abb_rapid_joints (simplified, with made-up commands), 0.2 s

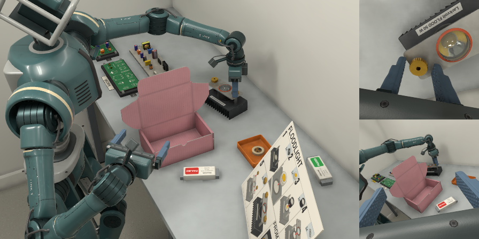R joints 6 46 34 114 -50 90 -36, 349 -296 393, 23 97 -12, 96 -25 -12, 110. L joints 78 40 -87 59 -94 81 -163, 579 336 106, -1 -3 -100, 2 100 -3, 42. Torso joints 488. Base. Camera 584 -1323 1267, -11 78 -61, 99 8 -7
T_ROB_R: MoveAbsJ [6.1,45.7,34.5,113.9,-49.8,89.8,-35.6], v10, fine, tool0;
T_ROB_R: g_MoveTo 110.0;
T_ROB_L: MoveAbsJ [77.8,40.5,-86.7,58.6,-94.0,81.2,-163.3], v10, fine, tool0;
T_ROB_L: g_MoveTo 41.7;
Set_torso [487.9];
Set_base [0.0,0.0,0.0];

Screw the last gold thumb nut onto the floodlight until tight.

T_ROB_R: MoveAbsJ [6.1,45.7,34.5,114.0,-49.8,89.8,-35.5], v10, fine, tool0;
T_ROB_L: MoveAbsJ [80.2,43.7,-86.0,63.4,-94.2,83.2,-156.8], v150, fine, tool0;
Set_base [0.0,-0.2,0.0];
